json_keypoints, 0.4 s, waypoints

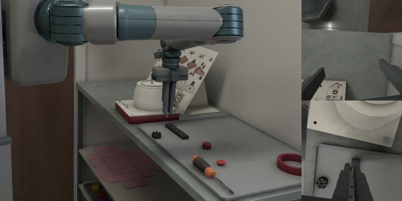R 532 -110 74, 0 0 -100, 98 -20 0, 10. L 595 446 267, 0 0 -100, 0 100 0, 128. Base. Camera -430 -1273 554, 58 76 -28, 81 -59 5
{"right": {"points": [532.4, -110.6, 194.2, 517.6, -107.5, 74.2, 547.0, -113.4, 74.2]}, "left": {"points": [595.3, 446.2, 386.9, 594.9, 520.0, 266.7, 595.0, 372.0, 267.0]}, "base": [0.0, 0.0, 0.000]}

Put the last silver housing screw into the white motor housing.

{"right": {"points": [468.6, -32.1, 203.4, 454.9, -30.0, 83.4, 482.4, -34.3, 83.4]}, "left": {"points": [595.4, 446.8, 386.5, 595.2, 520.7, 266.4, 595.3, 372.7, 266.6]}, "base": [-0.1, -0.1, 0.000]}
